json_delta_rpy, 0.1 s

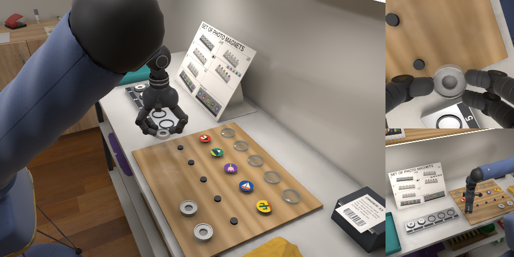R 614 -77 73, 1 0 -100, -87 49 -1, 36, tips 0 -31 159, 15 28 160, -15 27 160. Base. Camera 338 -868 672, 36 74 -57, 90 -44 0

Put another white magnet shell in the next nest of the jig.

{"arm": {"position": {"x": 4.6, "y": 23.2, "z": -0.2}, "grip": 0.14}}
